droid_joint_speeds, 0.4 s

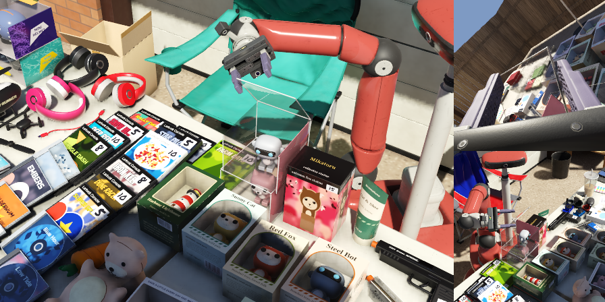R joints 11 -7 -2 94 92 96 -54, 414 145 1070, 11 99 4, 84 -8 -53, 62. Torso joints 189. Camera 648 1192 1756, -13 -76 -64, -99 17 0

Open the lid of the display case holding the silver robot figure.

[0.08, -0.15, -0.13, -0.03, -0.09, 0.16, -0.55, 0.31, 0.000]
